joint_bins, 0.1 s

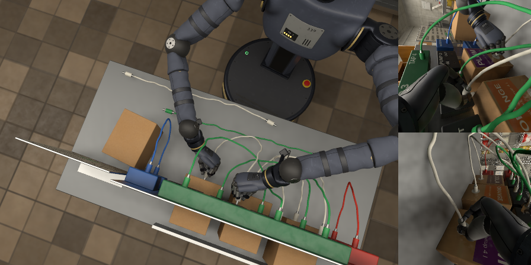R joints 54 29 -64 76 86 -36 -94, 668 -51 54, 71 17 -69, -23 97 0, 4, tips 17 34 124, 16 60 125, 7 45 63, -10 43 55, -22 42 51. L joints 112 31 -122 89 86 -20 -26, 686 83 241, 66 11 -75, -17 99 0, 5, tips 15 -33 124, 16 -60 125, 7 -45 62, -10 -43 55, -22 -42 51. Torso joints 606. Base. Camera 714 -31 1345, -13 -10 -99, -49 87 -2

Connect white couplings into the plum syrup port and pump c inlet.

128 126 129 125 130 127 124 0 128 128 128 128 128 128 128 128 128 128 128 128 128 128 128 126 128 130 125 135 127 120 0 128 128 128 128 128 128 128 128 128 128 128 128 128 128 128 128 128 128 128
